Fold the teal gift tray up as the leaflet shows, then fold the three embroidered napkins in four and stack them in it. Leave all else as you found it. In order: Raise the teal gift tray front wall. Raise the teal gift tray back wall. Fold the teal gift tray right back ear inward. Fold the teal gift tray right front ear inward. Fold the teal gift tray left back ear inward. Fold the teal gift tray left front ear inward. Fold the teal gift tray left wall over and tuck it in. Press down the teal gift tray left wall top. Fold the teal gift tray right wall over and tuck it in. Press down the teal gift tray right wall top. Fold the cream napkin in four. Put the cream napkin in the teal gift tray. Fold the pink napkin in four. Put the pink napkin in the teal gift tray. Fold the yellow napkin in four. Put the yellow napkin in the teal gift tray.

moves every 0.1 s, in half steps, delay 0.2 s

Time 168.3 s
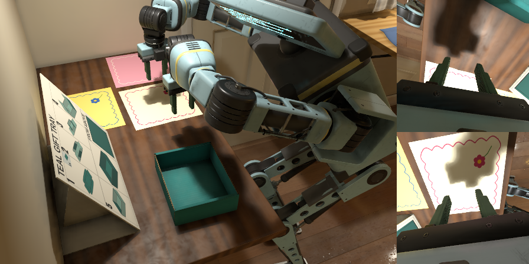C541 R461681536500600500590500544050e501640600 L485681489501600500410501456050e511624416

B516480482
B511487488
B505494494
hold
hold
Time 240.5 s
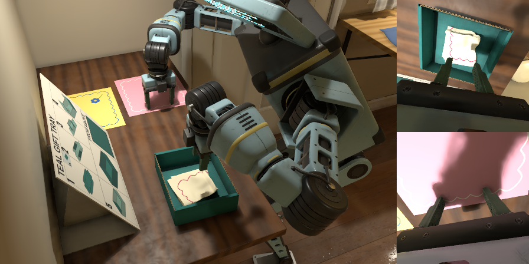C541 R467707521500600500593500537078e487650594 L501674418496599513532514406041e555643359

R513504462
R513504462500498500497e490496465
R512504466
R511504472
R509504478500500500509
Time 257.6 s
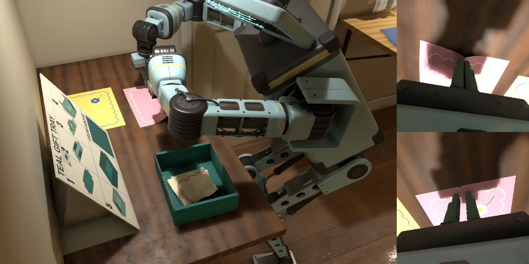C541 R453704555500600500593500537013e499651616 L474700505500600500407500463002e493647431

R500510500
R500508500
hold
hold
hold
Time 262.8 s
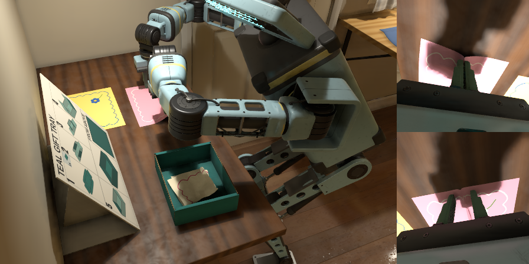C541 R456707555500600500594500534031e500652617 L474700505500600500407500463002e493647431

R500504500500500500497
R500504500500500500497
hold
hold
R500504500500500500496
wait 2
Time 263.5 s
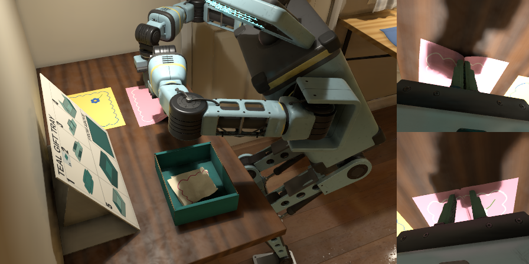C541 R456707555500600500594500534024e500652617 L474700505500600500407500463002e493647431

hold
R500504500500500500497
hold
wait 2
R500504500500500500497
hold
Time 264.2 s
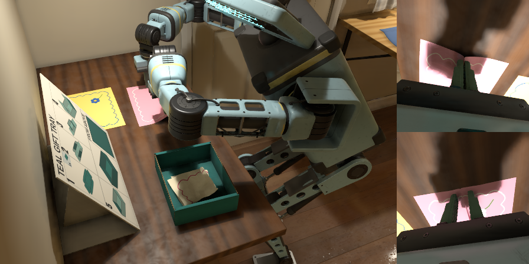C541 R456707555500600500594500534021e500652617 L474700505500600500407500463002e493647431

hold
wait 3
R500504500500500500496
hold
hold
hold
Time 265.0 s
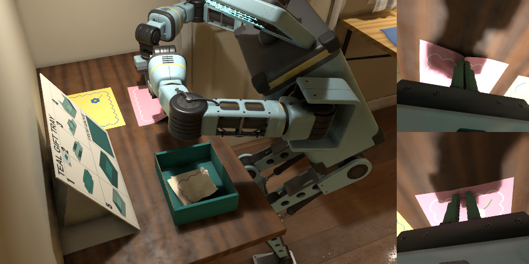C541 R456707555500600500594500534014e500652617 L474700505500600500407500463002e493647431

R500504500500500500496
hold
hold
hold
R500504500500500500497
hold
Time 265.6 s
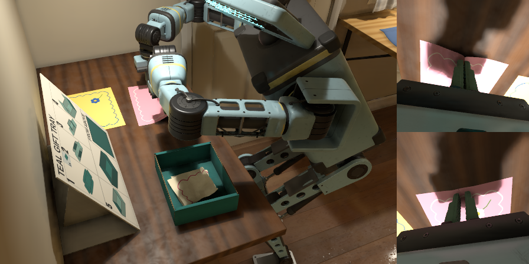C541 R456707555500600500594500534011e500652617 L474700505500600500407500463002e493647431

R500504500500500500504
hold
R500504500501500498497
R500504500501500498497
hold
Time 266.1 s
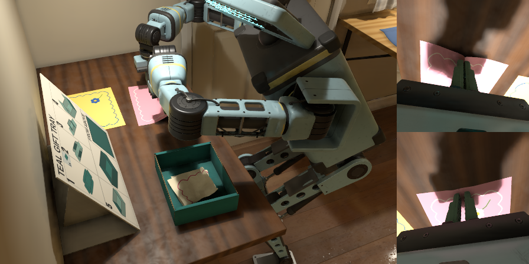C541 R455707555500600500594500534009e500652617 L474700505500600500407500463002e493647431

R502504501500500500505
R502504501500500500495
hold
R500504500
hold
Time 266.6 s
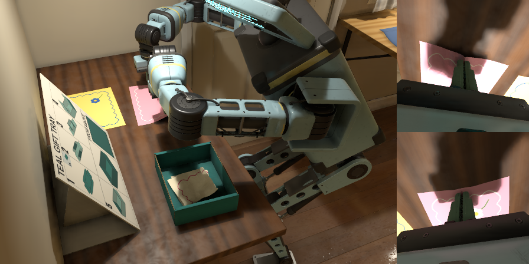C541 R456707555500600500594500534002e500652617 L474700505500600500407500463002e493647431

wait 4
R500502500
R500500500
R500496500
R500492500
R500490500
R500490500
R500490500
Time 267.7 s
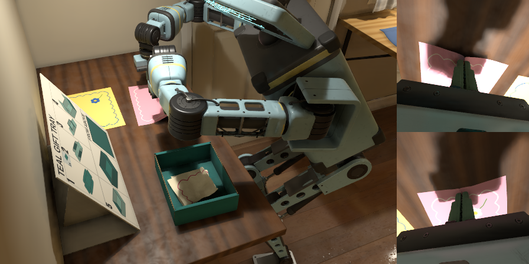C541 R456706555500600500594500534002e500651617 L474700505500600500407500463002e493647431

R500490500
R500490500
R500490500
R500492500
R500494500
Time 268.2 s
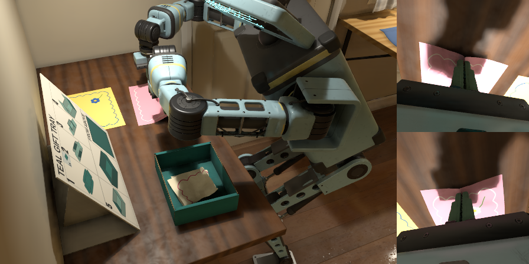C541 R456703555500600500594500534002e500650617 L474700505500600500407500463002e493647431

hold
hold
hold
hold
hold
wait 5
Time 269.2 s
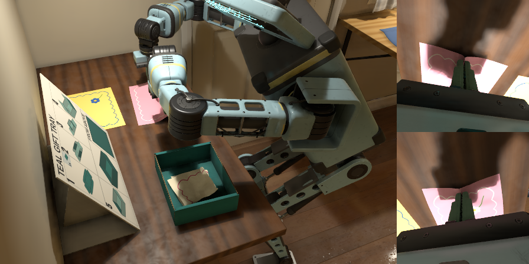C541 R456702555500600500594500534002e500650617 L474700505500600500407500463002e493647431

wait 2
R500496500e500494500 L500496500
R500492500e499490498 L500492500
R498486499e499490498 L499486498500502500500
R499480498 L499480498500504500500
R497474495 L497474495
R497468495 L494470492500502500500
R495466490 L493468488
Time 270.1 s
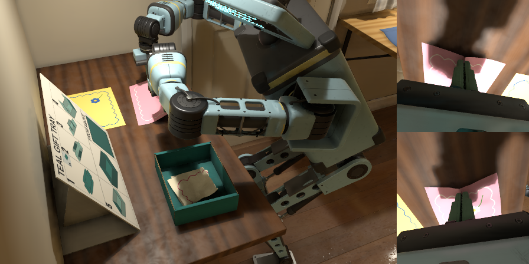C541 R455698555500600500594500534002e500647617 L474697505500600500406500465002e493645430

R492466485 L492468485
R491470483 L489468482
R487470479 L487470479
R488474478 L489476476
R489478476 L487482475
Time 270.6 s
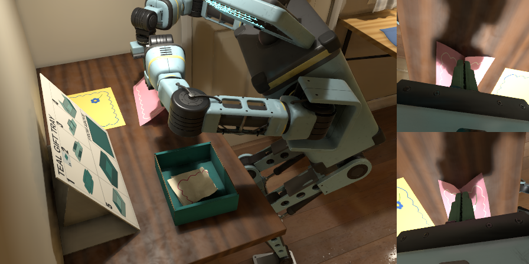C541 R453690551500600500594500534002e497644612 L471688501500600500406500466002e494641427

R489484474 L487486475
R487488473e487484475 L487488473
R488488471 L488488471
R488488469 L488488469
R489490467 L487490467500502500500e508488475
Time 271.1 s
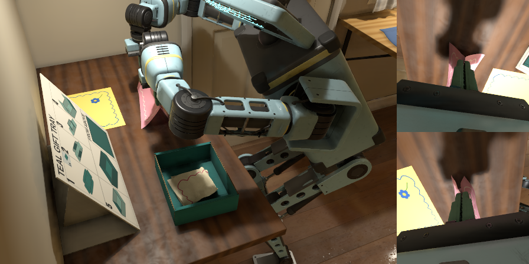C541 R450684544500600500594500534002e493640605 L468683494500600500406500466002e495639422

R487492467 L487492467
R488492465 L488492465
R488492465499502502500 L488494465
R488494465 L485496466
R485496466 L485496466
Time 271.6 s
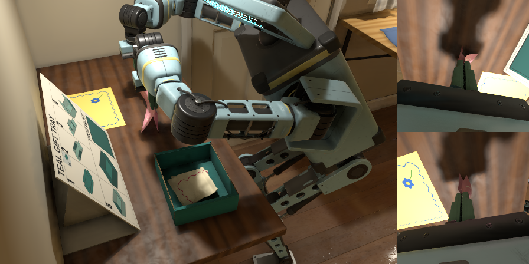C541 R447682535500600500594500534002e489639596 L464681485500600500406500466002e497638415

R483498468 L483496468
R483498468 L482498470
R482498470 L481500471
R483500474 L481502473499502502500
R484500478500502500500 L482500476
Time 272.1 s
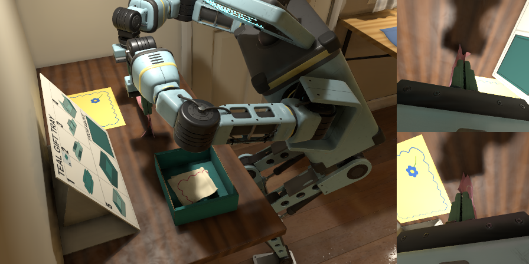C541 R442681526500600500594500533002e486639587 L460680476500600500406500466002e499639410

R485500481 L485500481
R489500486 L489500488
R493502494 L493500494
R497500497 L497500497
hold
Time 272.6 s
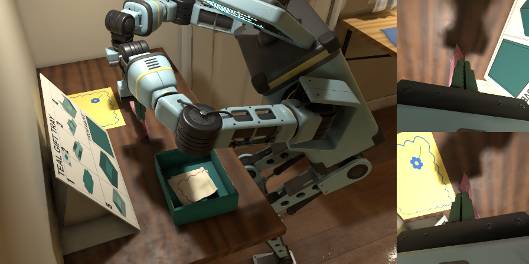C541 R439681521500600500595500532002e484639581 L456680471499600500406500467002e500639408

hold
hold
hold
hold
hold
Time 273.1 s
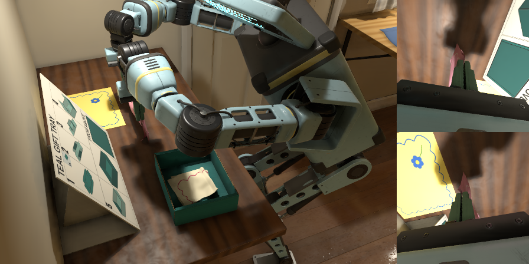C541 R438681521500600500595500532002e484639581 L456680470499600500406499467002e500639408

hold
hold
hold
hold
hold
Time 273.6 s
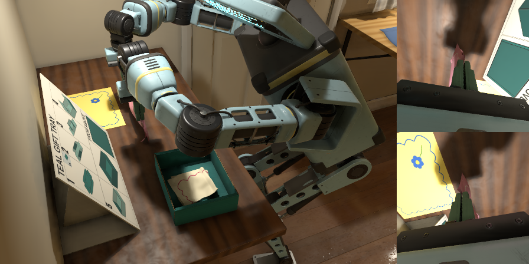C541 R438681521500600500595500532002e484639581 L456680470499600500406499467002e500639408

hold
hold
hold
hold
hold
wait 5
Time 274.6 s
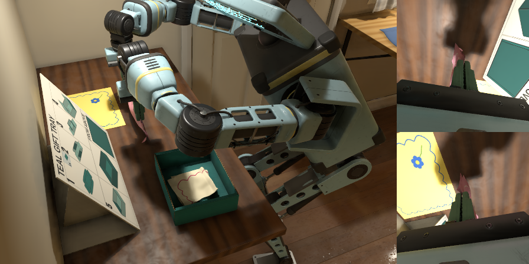C541 R438681521500600500595500532002e484639581 L456680470499600500406499467002e500639408

hold
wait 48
R500496500 L500494500
R500488500 L500488500
R500482500 L500482500
R500480500e501484498 L500480500
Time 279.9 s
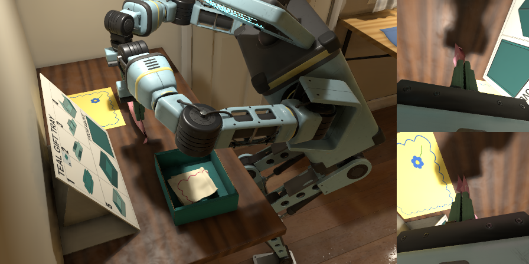C541 R438680521500600500595500532002e484638580 L456679470499600500406499467002e500639408

R500480500e503484497 L500480500
R500480500e503486497 L499480502e499494502
R500484500 L499484502e501492502
R500486500 L500484500e501486504
R500490500
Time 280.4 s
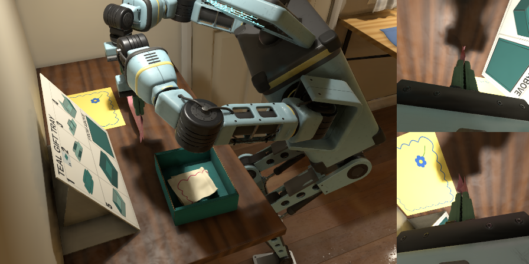C541 R438675521500600500595500532002e485634580 L456674470499600500406499467002e500636409

hold
hold
hold
hold
hold
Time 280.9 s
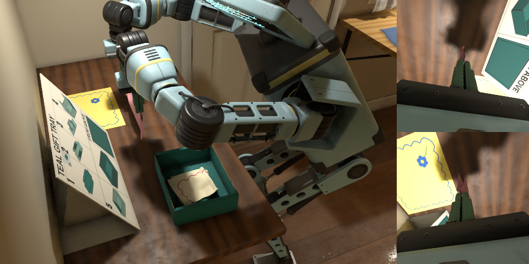C541 R438673521500600500595500532002e485634579 L456673470499600500406499467002e500635409

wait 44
R502502501 L500502500
R502504501 L502504501
R504510501499500502500 L504508501499500502500
R506514502499500504500 L506512502
R508516502499500504500 L508518502499500504500
R510518503498500506500 L509520505498500506500
R511522503498500508500 L513520506498500508500
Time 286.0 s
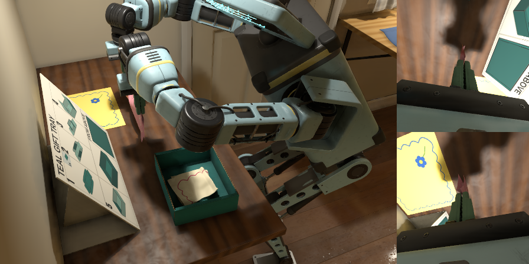C541 R440676521498600499595502533002e485635582 L457675471498600500406498467002e500636408

R513522506495500509500 L515520505497502510500
R515520507495500511500 L515520505497500511500
R517518505495500511500 L515520505495500511500
R517518505497500511500 L517520505495500511500
R517518507497500511500 L517518507496500513500
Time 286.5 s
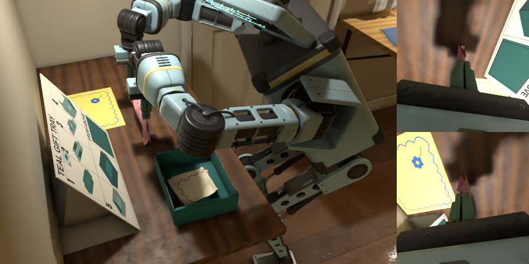C541 R444682522488599496594512532002e487638591 L461681472488599496406488468002e501638406

R519518506496500513500 L519516508496500513500
R519518506494500513500 L519516506497500511500
R519516508494500513500 L519518506497500511500e503492497
R519516508497500511500 L519518506496500513500e502492501
R519518506497500511500 L519516506496500513500e499502504
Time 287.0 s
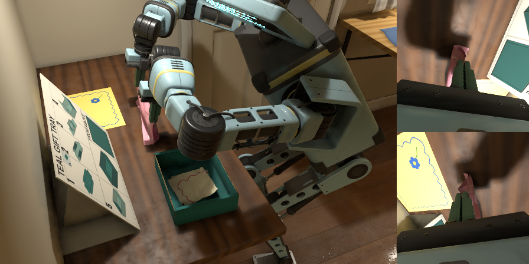C541 R449687524476597491592525531002e490641599 L466686474476597492408475468002e501638405

R517520505496500513500 L517516507496500513500e497506503
R517518507496500513500 L517516507494500513500e498502508
R519516508496500513500 L517516505494500513500e497498510
R517514505494500513500 L517516505496500513500
R517520505494498513500 L519520506496500513500
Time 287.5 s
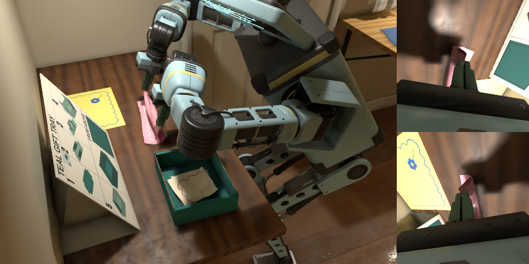C541 R453691526464593488588538530002e493644606 L471690476464593487413462470002e501638406

R517518507496500513500 L519518508496500513500
R519516506496500513500 L517516507496500513500
R519516506496500513500 L519514506496500513500
R519516506496500513500 L519514506495500511500
R519514508497500511500 L519514506495500511500
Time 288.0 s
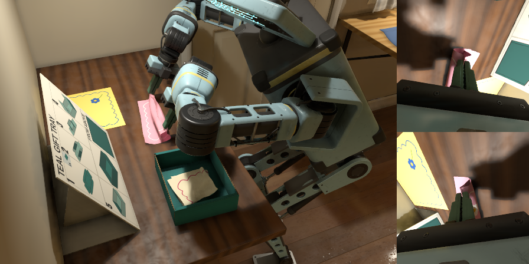C541 R459696527453587484582550528002e497648612 L476695477453587484418450471002e499639410

R519514508497500510500 L520514508497500511500
R521514506495500509500 L521514506497500510500
R521514506495500509500 L521514506497500510500
R519514508497500510500 L519512506497500510500e493492523
R517512505497500510500 L519512508498500508500e494486527
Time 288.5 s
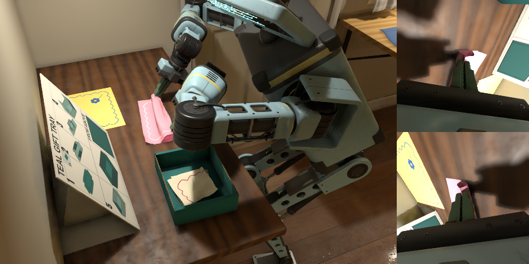C541 R464700529445581481577559526002e500652617 L481699479444581481424441473002e497641416

R515508505498500508500e506506508 L515508505496500505500e496482526
R511506503498500506500 L511506503496500505500e497482522
R508504502499500504500 L508506502499500504500e499482516
R506504502499500502500 L506504502e501484511
Le502488507
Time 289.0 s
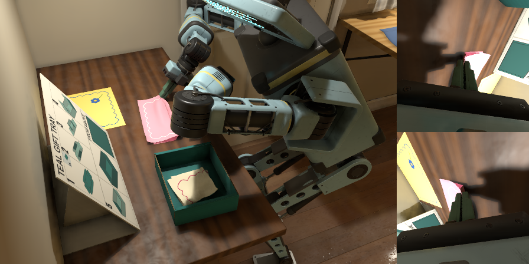C541 R468702531440577479573564525002e501654619 L485702481440577479427436475002e496636422

hold
hold
hold
L500500500499500502500
hold
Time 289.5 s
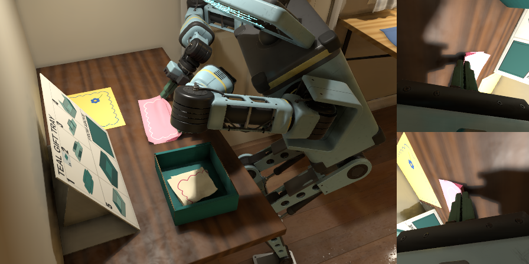C541 R468702531439577479573564525002e502654619 L485702481440577479427436475002e496635423

hold
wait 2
R506502502501500496500 L504500501501500496500
R510502503502500492500 L510502503502500492500
R511502503503500490500 L513504504503500489500
R513504506505500489500 L513504504503500489500
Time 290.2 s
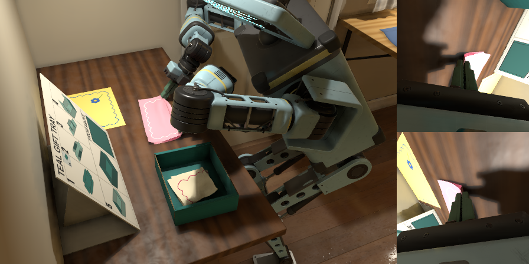C541 R469703531442579480574562525002e502654619 L486702481441578479426438474002e496635422

R513504506505500489500 L513502504503500489500
R511502503503500490500 L511502503505500491500
hold
hold
L499500502
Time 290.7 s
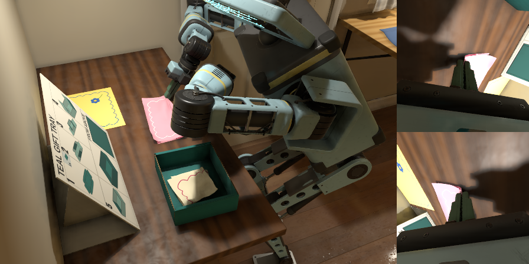C541 R472703532448584482579555527002e501653618 L490702482448584482421445472002e496637420

hold
hold
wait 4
R500500500500500500515 L500500500500500500515
hold
hold
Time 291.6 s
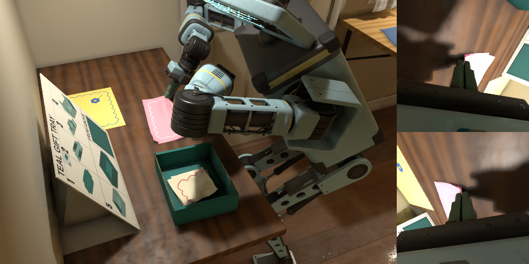C541 R472703532448584482579555527008e501653618 L489703482448584482421445472005e496637421

hold
R502500501
R506498502 L506498502501500498500
R510496503501500498503 L510496503501500498503
R515492507501500496500 L515494505501500496500
